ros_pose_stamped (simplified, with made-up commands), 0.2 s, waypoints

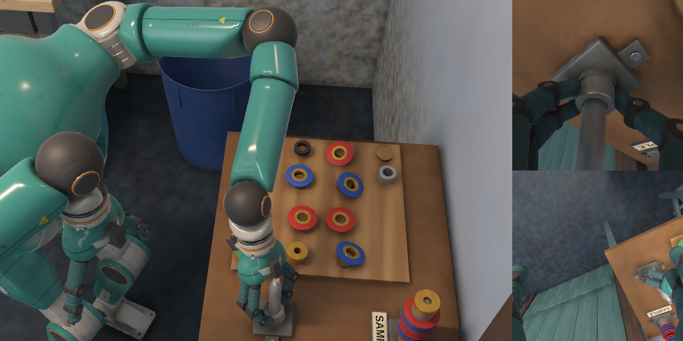R 393 -194 299, 0 0 -100, 0 100 0, 126, tips 0 -75 146, 12 74 147, -12 74 147. L 570 -22 40, 32 -17 -93, 37 93 -4, 28, tips 0 22 145, 12 -23 146, -12 -22 147. Base. Camera 768 -486 1089, -28 54 -79, 88 47 1
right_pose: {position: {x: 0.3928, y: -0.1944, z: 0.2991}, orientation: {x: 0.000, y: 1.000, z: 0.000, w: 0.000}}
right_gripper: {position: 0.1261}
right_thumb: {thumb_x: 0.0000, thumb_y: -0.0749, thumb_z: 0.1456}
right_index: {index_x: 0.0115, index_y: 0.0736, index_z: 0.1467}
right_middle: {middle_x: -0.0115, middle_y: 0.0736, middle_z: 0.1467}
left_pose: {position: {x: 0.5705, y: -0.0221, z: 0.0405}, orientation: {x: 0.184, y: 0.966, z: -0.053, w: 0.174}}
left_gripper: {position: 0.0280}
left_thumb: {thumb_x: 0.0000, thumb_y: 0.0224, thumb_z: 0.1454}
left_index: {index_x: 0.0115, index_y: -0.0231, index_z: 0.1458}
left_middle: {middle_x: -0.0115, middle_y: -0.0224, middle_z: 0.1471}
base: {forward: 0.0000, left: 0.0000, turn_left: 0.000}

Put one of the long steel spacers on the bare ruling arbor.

right_pose: {position: {x: 0.3927, y: -0.1943, z: 0.2992}, orientation: {x: 0.000, y: 1.000, z: 0.000, w: 0.000}}
left_pose: {position: {x: 0.5700, y: -0.0212, z: 0.0455}, orientation: {x: 0.183, y: 0.966, z: -0.053, w: 0.174}}
left_gripper: {position: 0.0305}
left_thumb: {thumb_x: 0.0000, thumb_y: 0.0239, thumb_z: 0.1454}
left_index: {index_x: 0.0115, index_y: -0.0256, index_z: 0.1458}
left_middle: {middle_x: -0.0115, middle_y: -0.0240, middle_z: 0.1471}
base: {forward: -0.0001, left: 0.0001, turn_left: 0.000}
